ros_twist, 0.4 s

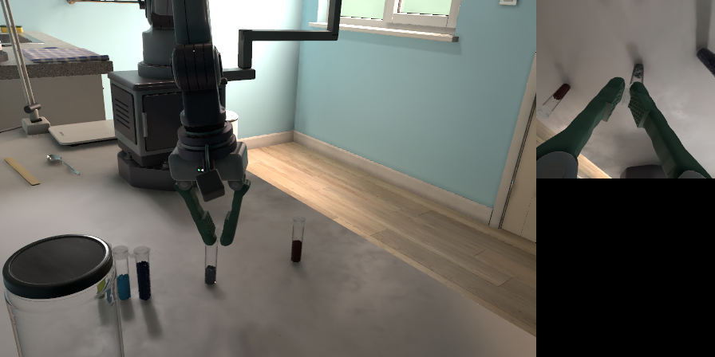R 430 -127 85, -1 13 -99, -67 -73 -9, 5. Camera 868 -379 371, -74 55 -38, 58 81 4

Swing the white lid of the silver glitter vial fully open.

twist: {linear: {x: 0.001, y: 0.004, z: 0.000}, angular: {x: -0.26, y: 0.24, z: 0.00}}
gripper: {position: 0.005}
